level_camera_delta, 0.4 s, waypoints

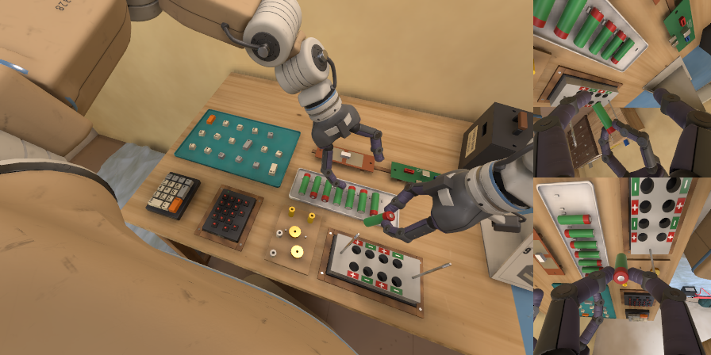R 220 378 171, -29 94 20, -43 6 -90, 12, tips 0 -16 145, 0 13 146. L 191 382 279, 57 76 -31, 79 -42 45, 76, tips 0 47 146, 0 -46 147. Base. Head 35 56. Camera 523, 0 83 56, 100 0 0

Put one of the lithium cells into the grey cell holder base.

R473537476481481465488t500515494i500478489 L487532544467431530501t500501500i500499500 B500500500
